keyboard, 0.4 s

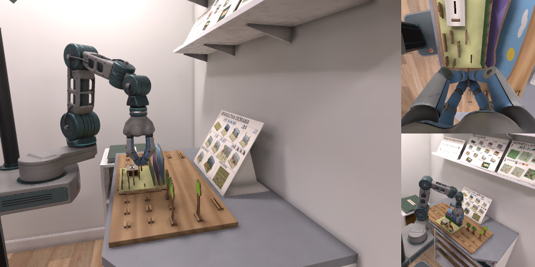R -211 277 856, 0 100 0, 88 -1 -48, 5, tips 0 -12 157, 13 0 157, 0 13 157, -12 0 157. Base. Camera 410, 0 20 98, 100 -1 0

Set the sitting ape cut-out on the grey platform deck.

> a38 r4 w80 e1 x5
